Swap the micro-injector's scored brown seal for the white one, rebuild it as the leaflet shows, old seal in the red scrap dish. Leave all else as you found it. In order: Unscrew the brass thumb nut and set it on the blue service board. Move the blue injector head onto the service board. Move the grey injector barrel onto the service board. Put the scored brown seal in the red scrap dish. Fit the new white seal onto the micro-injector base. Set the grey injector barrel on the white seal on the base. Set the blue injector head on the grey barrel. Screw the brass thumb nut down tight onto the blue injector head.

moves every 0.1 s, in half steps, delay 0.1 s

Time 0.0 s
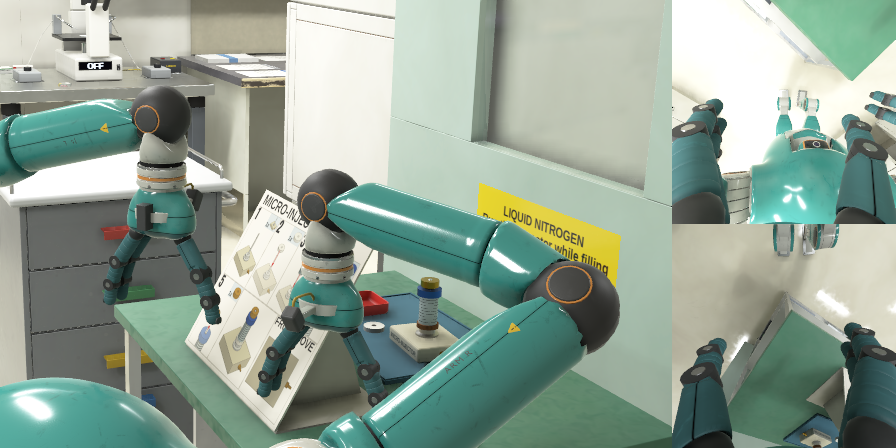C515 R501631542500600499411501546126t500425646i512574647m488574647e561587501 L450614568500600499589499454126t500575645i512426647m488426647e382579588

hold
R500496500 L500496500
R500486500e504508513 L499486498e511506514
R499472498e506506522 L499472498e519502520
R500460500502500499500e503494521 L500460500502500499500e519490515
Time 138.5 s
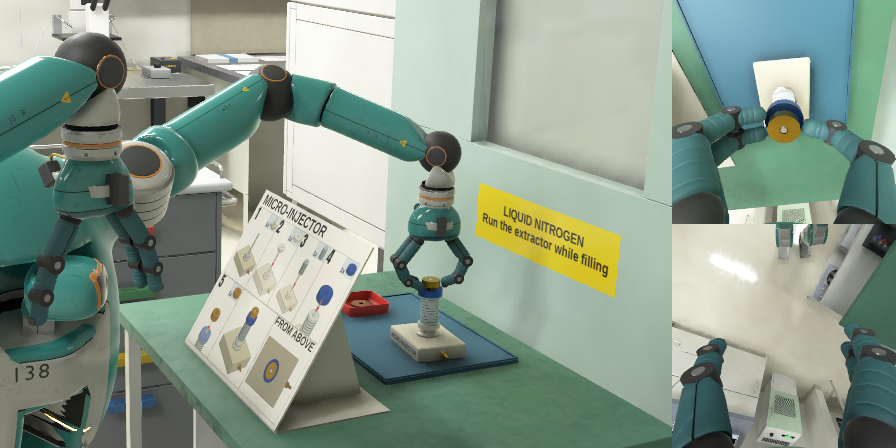C515 R440594518500600500559501581126t500425646i512574647m488574647e391564471 L544645688500600500590500544035t500527629i512475631m488475631e474565698

L500498500500382500500
L500498500500382500500
L500500500500382500500
L500500500500382500500
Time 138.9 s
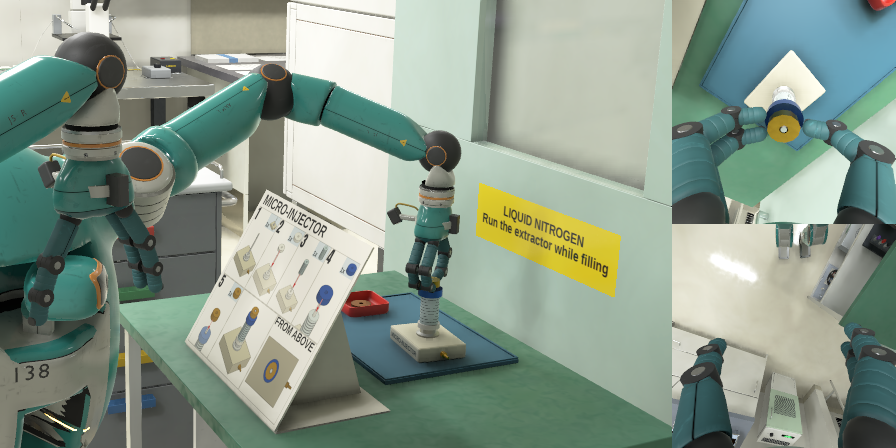C515 R440594518500600500559501581126t500425646i512574647m488574647e391564471 L544645688500600500524500597035t500527629i512475631m488475631e474564698

L502500500500382498500
L502500498500382498500
L500500500500386500500t500495501i500504500m500505500
L500500500500406500500t500494501i500505500
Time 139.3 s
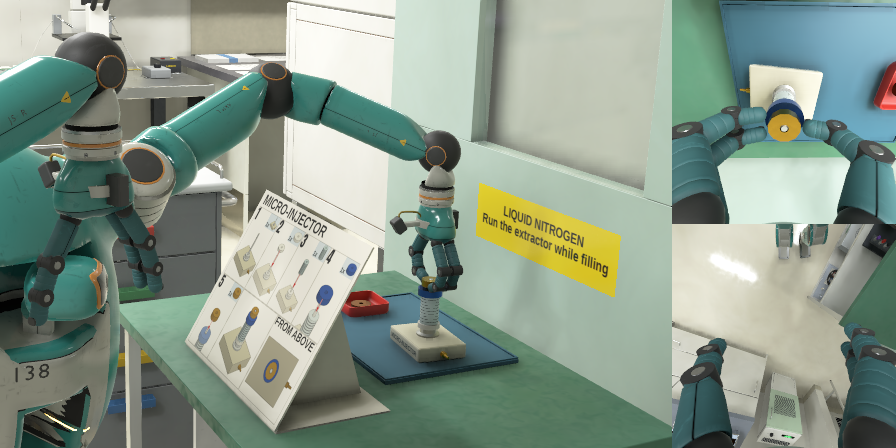C515 R440594518500600500559501581126t500425646i512574647m488574647e391564471 L545645688500600500441500581034t500527629i512475631m488475631e474564698

L500500500500432500500t500495500i500505500m500506500
L500500500500464500500t500497500i500505500m500506500
L500500500500488500500t500502500i500505500m500506500
Li500500499m500506500
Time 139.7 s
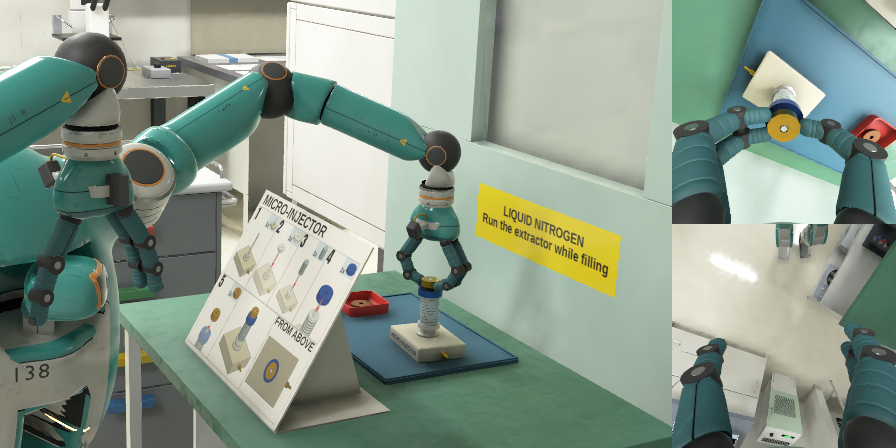C515 R440594518500600500559501581126t500425646i512574647m488574647e391564471 L545645688500600500419500558024t500523630i512480631m488482631e474564698

Lt500500499i500501499m500501499
L500500500500504500500t500495497i500503498m500502498
L498500500500524500500t500494497i500505498m500503497
L500500500500550500500t500497498i500503499m500503498
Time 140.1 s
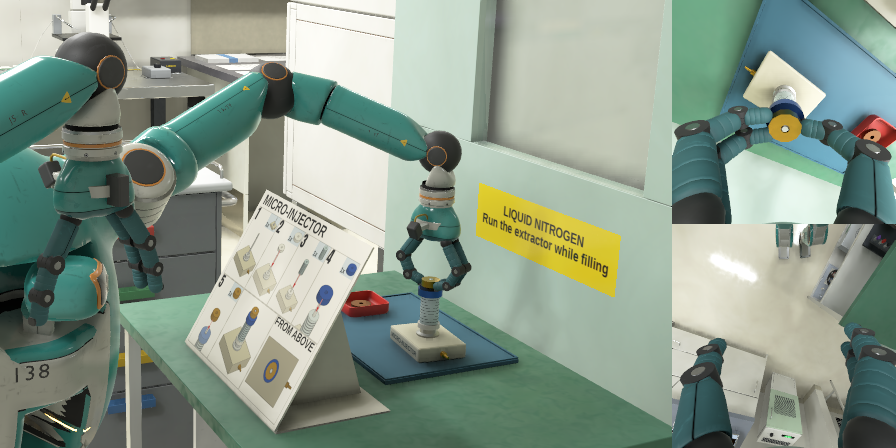C515 R440594518500600500559501581126t500425646i512574647m488574647e391564471 L545645688500600500423500564023t500523629i512481630m488483631e474564698

L500500500500582500500t500497499i500503499
L500500500500604500500t500496499m500504499
L498500500500616500500t500495498i500504498m500504498
L498500500500618502500i500505498m500505498
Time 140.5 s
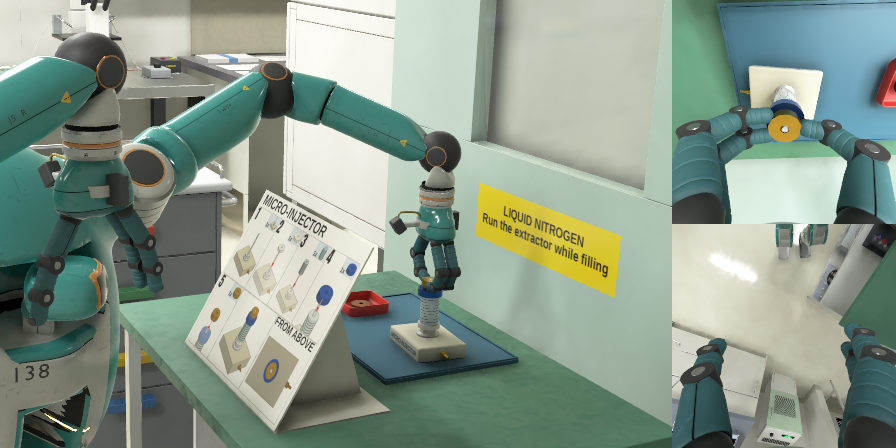C515 R440594518500600500559500581126t500425646i512574647m488574647e391564471 L545645687500600500483500599023t500522629i512481630m488483630e474564698

L500500502500618502500t500494497
L500500502500618500500i500505498m500506497
L500498502500618500500
L500498502500618500500
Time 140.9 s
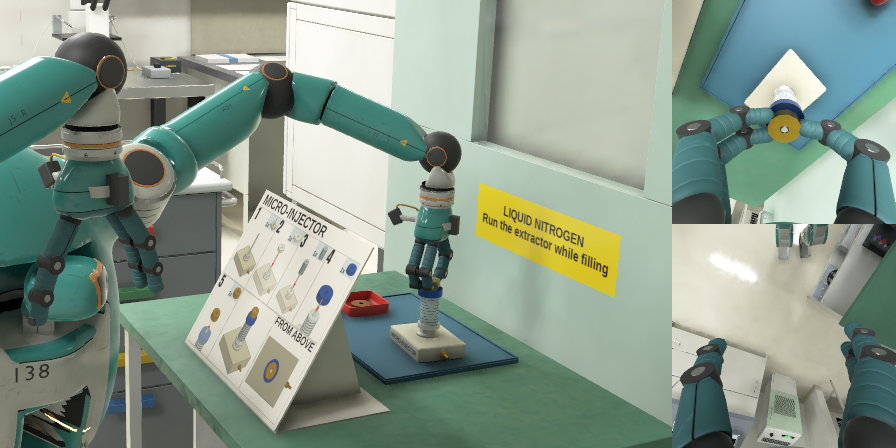C515 R440594518500600500559500581126t500425646i512574647m488574647e391564471 L544645687500600500573500569022t500522629i512482630m488484630e474564698

L500500502500618500500
L500500502500618500500
L500498502500616500500
L500500502498616500500
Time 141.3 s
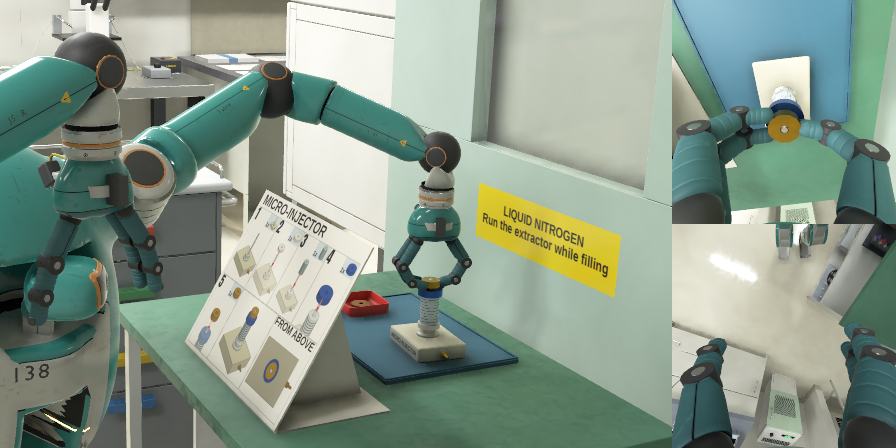C515 R440594518500600500559500581126t500425646i512574647m488574647e391564471 L544645688500600500600500500022t500522629i512482630m488484630e474564698

L500500502498618500500
L502498502500618500500
L502500502500618500500e499508504
L502500500500620500500
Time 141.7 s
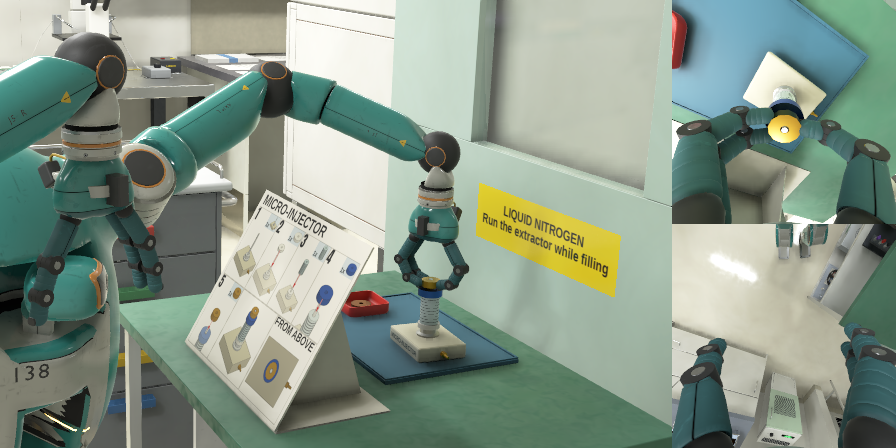C515 R440594518500600500559500581126t500425646i512574647m488574647e391564471 L544645688500600500555500417022t500522629i512482630m488484630e474564698

L502500500500618500500
L502500500500618502500
L502500500500618502500
L502500500498616500500
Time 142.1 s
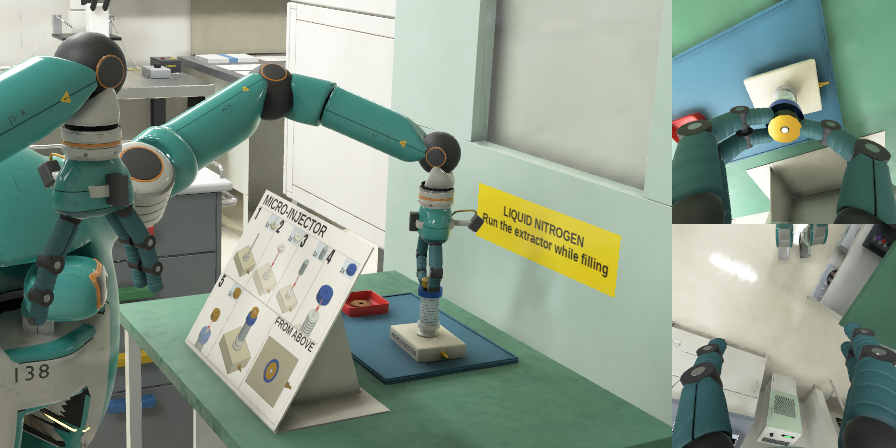C515 R440594518500600500559500581126t500425646i512574647m488574647e391564471 L544646688500600500472500404022t500522629i512482630m488484630e474565698

L502498500498606500500
L500500500500594500500
L500500500500582500500
L500498500500574500500
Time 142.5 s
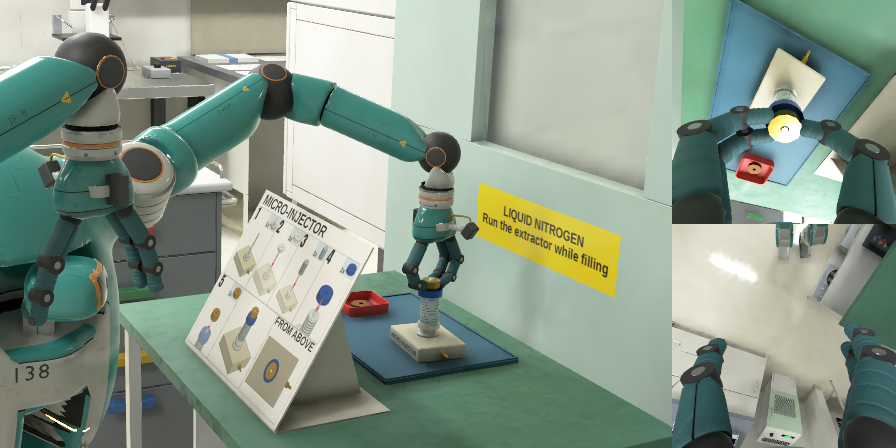C515 R440594518500600500559501581126t500425646i512574647m488574647e391564471 L544646688500600500419500442022t500522629i512482630m488484630e474564698

L502500498500564502500
L502500498500556502500i500505497m500504498
L500500498500548500500
L500498498500540500500
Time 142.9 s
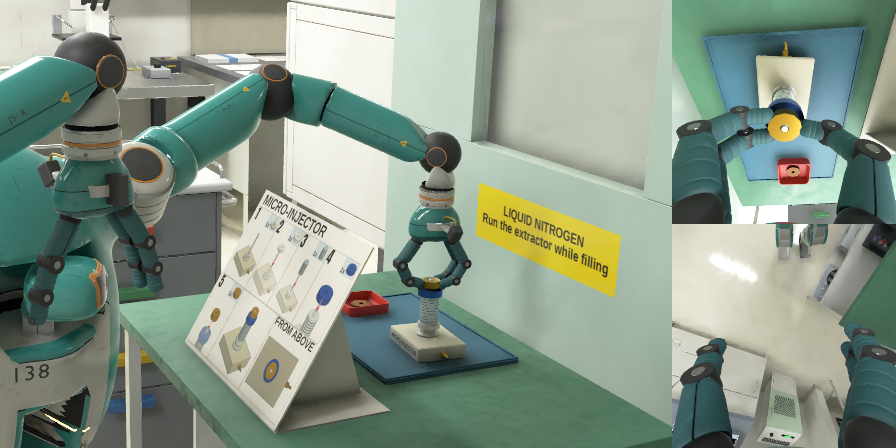C515 R440594518500600500559501581126t500425646i512574647m488574647e391564471 L544646688500600501403500477022t500522629i512481630m488485630e474565698

L503498496498524500500
Lt500492497i500509497m500504498
hold
L501498492500500500500
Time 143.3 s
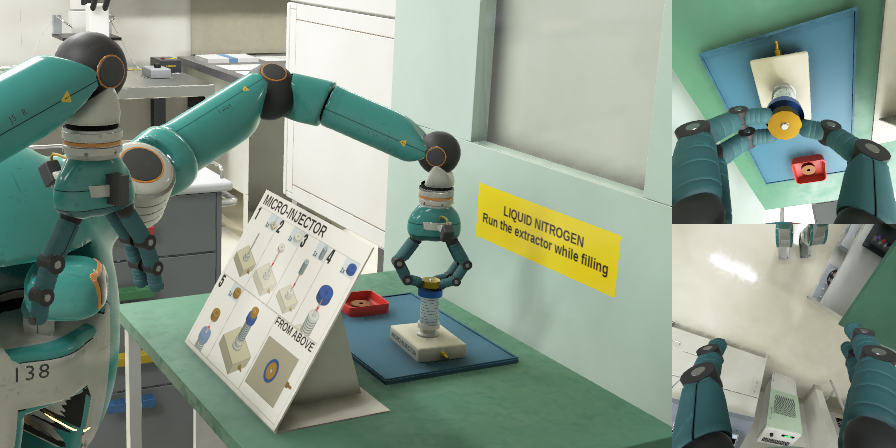C515 R440594519500600500559501581126t500425646i512574647m488574647e391564471 L544645689500600500401500483022t500522629i512481630m488486630e474564698

hold
Lt500494498i500507497m500502499
Lt500498499i500503499m500501499
Lt500501500i500499500m500499500
Lt500502500i500498500m500498500
L501500492t500503500i500497500m500496500
Lt500504500i500496500m500496500
Lt500510500i500491500m500485499
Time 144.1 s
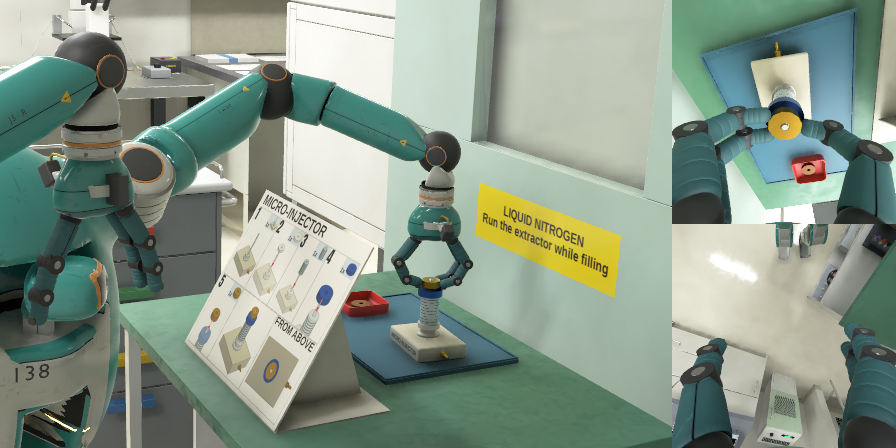C515 R440594518500600500559501581126t500425646i512574647m488574647e391564471 L545645688500600500401500484028t500525629i512478630m488482630e474565698

L500500498t500510501m500484499
Lt500505501m500487500
Lt500500501m500496500
L500498500t500497500m500501501
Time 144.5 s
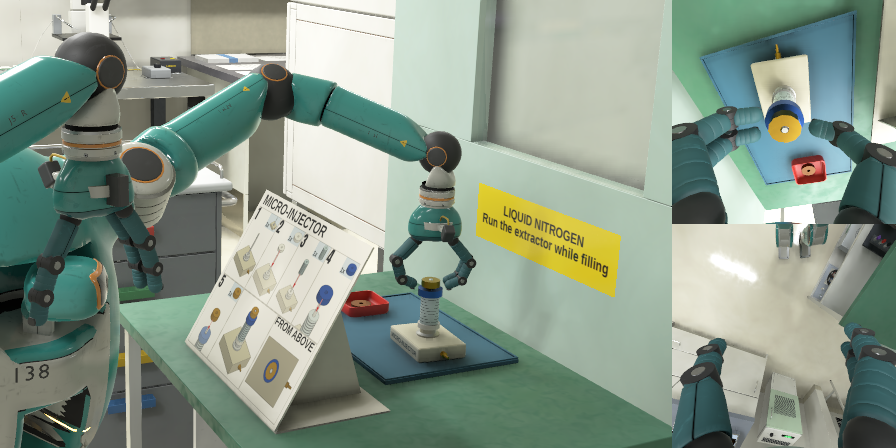C515 R440594518500600500559501581126t500425646i512574647m488574647e391564471 L545645688500600500401500484046t500533630i512471630m488468630e474565698

L500480500t500498499
L498458500t500503502i500493506m500495506
L490434498t500508510i500487515m500488515e480490511
L479418495t500512514e471488514
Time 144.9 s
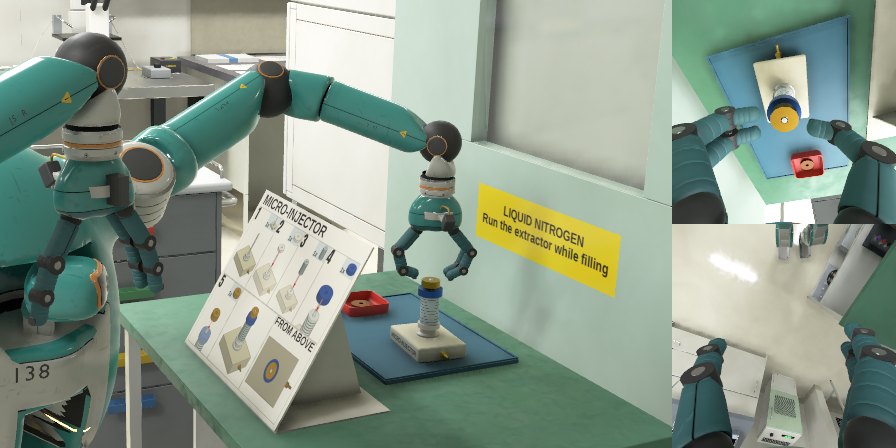C515 R440594518500600500559501581126t500425646i512574647m488574647e391564471 L544637687500600500401500484053t500534633i512464636m488464636e472563699

L461410490m500493509
L444416483
L433424477t500502502i500500501
L427442476
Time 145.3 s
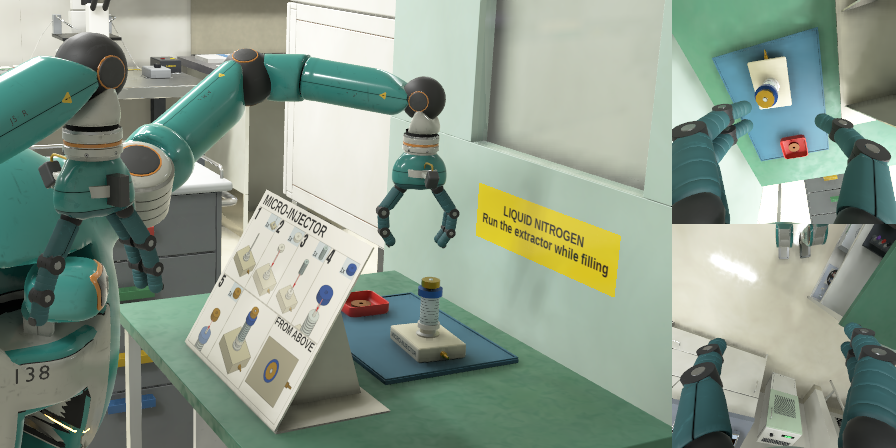C515 R440594518500600500559501581126t500425646i512574647m488574647e391564471 L531618683501600500401501484070t500544645i512457645m488457645e460558703

L438464480
L458484485
L479496491
hold
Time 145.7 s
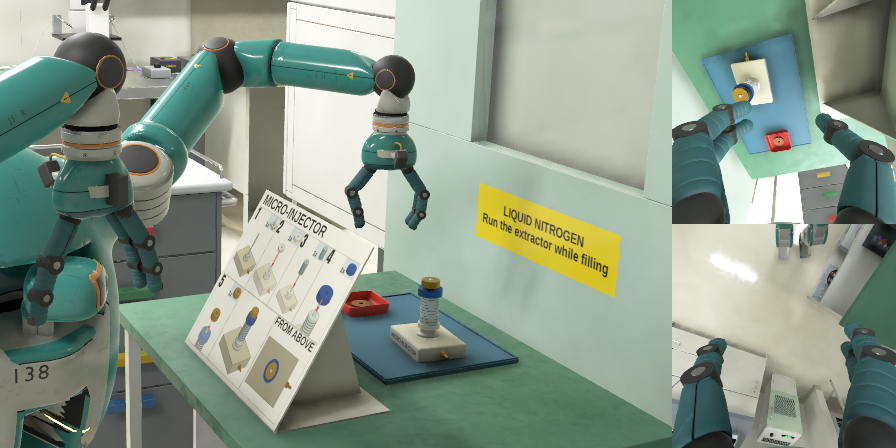C515 R440594518500600500559501581126t500425646i512574647m488574647e391564471 L523614680500600500401500483070t500544644i512457645m488457645e452555705

hold
hold
hold
hold
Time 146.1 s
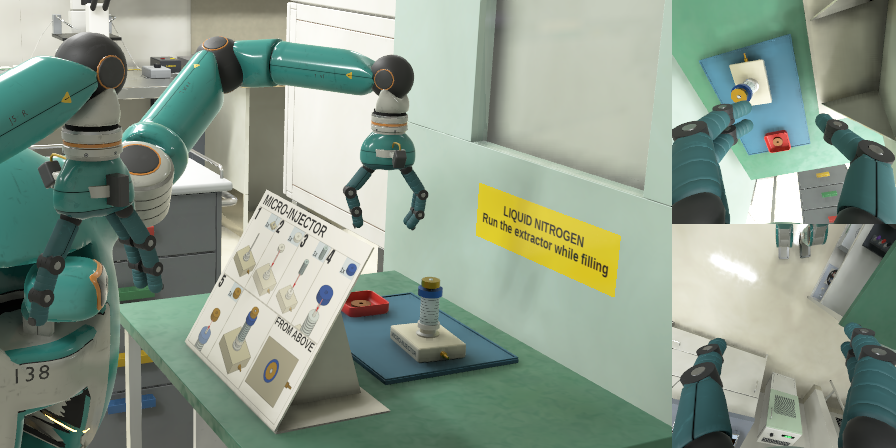C515 R440594518500600500559501581126t500425646i512574647m488574647e391564471 L523614680500600500401500483070t500544644i512457645m488457645e452555705

hold
hold
hold
hold
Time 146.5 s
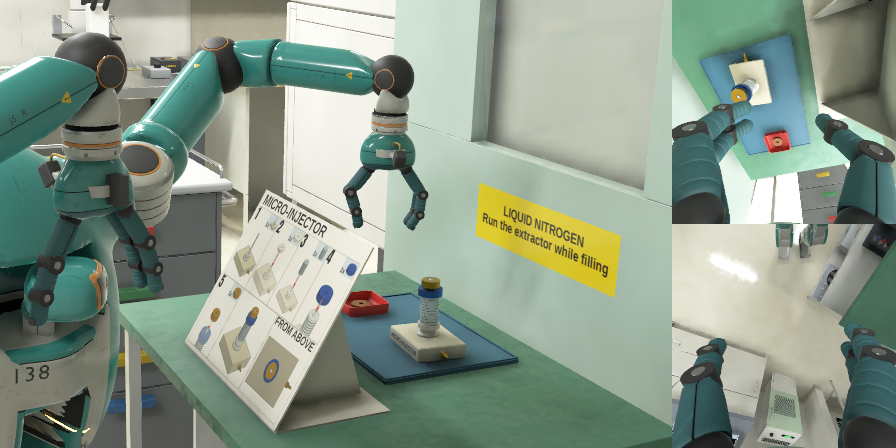C515 R440594518500600500559501581126t500425646i512574647m488574647e391564471 L523614680500600500401500483070t500544644i512457645m488457645e452555705

hold
hold
hold
hold
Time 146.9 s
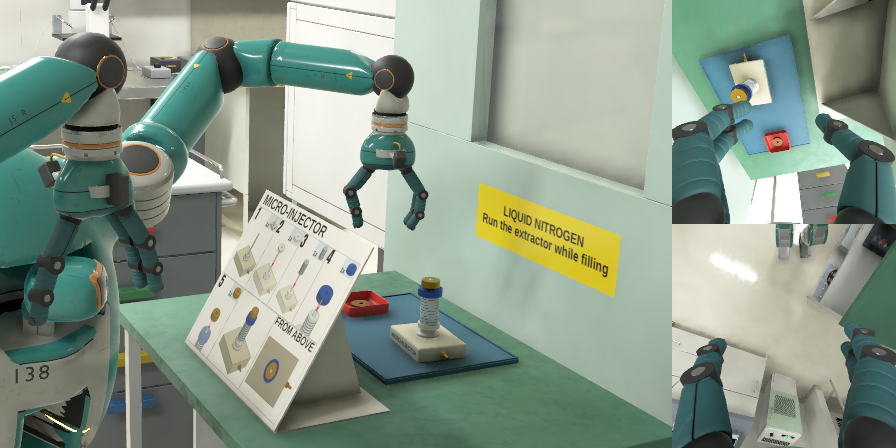C515 R440594518500600500559501581126t500425646i512574647m488574647e391564471 L523614680500600500401500483070t500544644i512457645m488457645e452555705

done
